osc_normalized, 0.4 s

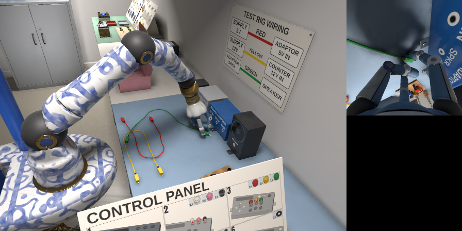R 621 128 14, 27 -30 -91, 62 -67 41, 28, tips 0 24 115, 18 10 147, -18 11 147. Base. Camera 231 -552 669, 27 75 -60, 95 -31 4

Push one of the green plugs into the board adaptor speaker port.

[0.000, 0.000, 0.000, 0.000, 0.000, 0.000, 0.86, 0.000, 0.000, 0.000, -0.160, -0.091, -0.093, 0.160, -0.088, -0.089, 0.000, 0.000, 0.000]
